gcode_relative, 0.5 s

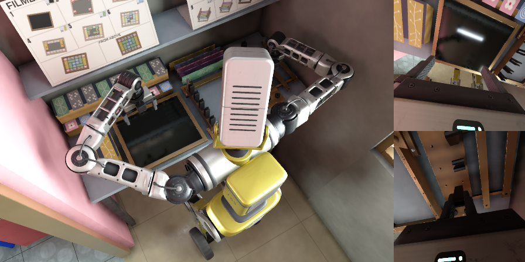R 353 -463 908, 1 -1 -100, -11 -99 1, 21. L 403 167 1053, 0 0 -100, 0 -100 0, 110. Base. Camera -214 311 2049, 39 -25 -89, -56 -83 -1

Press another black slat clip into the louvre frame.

T1 G91 G1 X-56.3 Y82.6 Z23.0 A0.4 B0.2 C0.0 S0.3
